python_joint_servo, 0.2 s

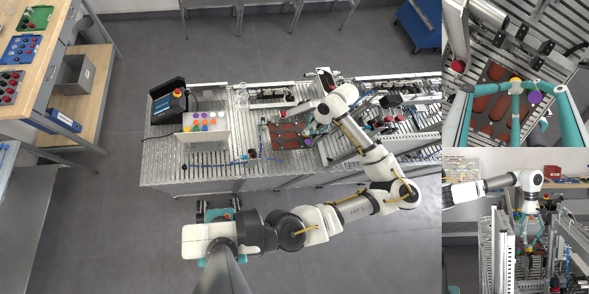R joints 104 83 -91 111 94 -97 -150, 482 -501 134, 0 0 -100, -100 1 0, 21, tips 0 -15 198, 15 10 199, -16 10 199. Torso joints 293. Camera 104 -16 980, 36 -2 -93, -8 -100 -1
arm.servo_j([1.814, 1.444, -1.583, 1.946, 1.639, -1.701, -2.626])
arm.gripper.move(0.021)
arm.move_thumb(0.000, -0.015, 0.198)
arm.move_index(0.015, 0.010, 0.199)
arm.move_middle(-0.016, 0.010, 0.199)
torso.move(0.293)

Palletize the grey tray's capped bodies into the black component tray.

arm.servo_j([1.799, 1.445, -1.590, 1.955, 1.628, -1.681, -2.621])
arm.gripper.move(0.030)
arm.move_thumb(0.000, 0.013, 0.186)
arm.move_index(-0.022, -0.012, 0.180)
arm.move_middle(0.022, -0.012, 0.180)
